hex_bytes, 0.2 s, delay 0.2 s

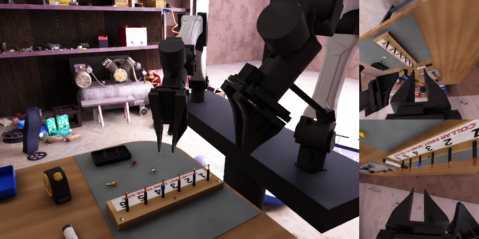R -24 260 489, -10 43 -90, 99 -1 -12, 26. L 118 216 408, -58 81 -11, 22 2 -97, 22. Camera 382, 0 38 93, 100 -1 0

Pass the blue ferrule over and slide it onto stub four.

800800800800800800A82800800800800800800B42
